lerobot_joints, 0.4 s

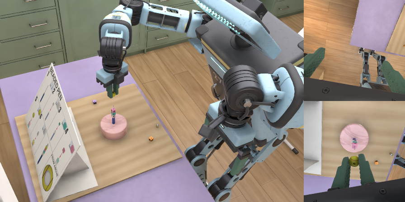R joints 124 33 -89 93 -81 96 -49, 523 -158 226, 1 0 -100, -94 -34 -1, 18. L joints 5 139 39 86 135 -101 25, 440 351 457, 0 0 -100, 0 -100 0, 110. Torso joints 430. Base. Camera 839 694 1109, -35 -61 -71, -90 44 6
{"right_j1.pos": 124.4, "right_j2.pos": 33.4, "right_j3.pos": -88.8, "right_j4.pos": 93.4, "right_j5.pos": -81.3, "right_j6.pos": 96.0, "right_j7.pos": -49.4, "right_grip.pos": 16, "left_j1.pos": 5.4, "left_j2.pos": 138.6, "left_j3.pos": 38.8, "left_j4.pos": 85.5, "left_j5.pos": 135.3, "left_j6.pos": -101.4, "left_j7.pos": 25.1, "left_grip.pos": 100, "t1.pos": 430.2, "forward.pos": 0.0, "left.pos": 0.0, "turn_left.pos": 0.0}

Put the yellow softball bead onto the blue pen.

{"right_j1.pos": 122.1, "right_j2.pos": 34.1, "right_j3.pos": -89.4, "right_j4.pos": 94.7, "right_j5.pos": -83.2, "right_j6.pos": 93.7, "right_j7.pos": -49.7, "right_grip.pos": 0, "left_j1.pos": 5.4, "left_j2.pos": 138.5, "left_j3.pos": 38.8, "left_j4.pos": 85.5, "left_j5.pos": 135.3, "left_j6.pos": -101.4, "left_j7.pos": 25.1, "left_grip.pos": 100, "t1.pos": 430.2, "forward.pos": -0.1, "left.pos": -0.1, "turn_left.pos": 0.0}
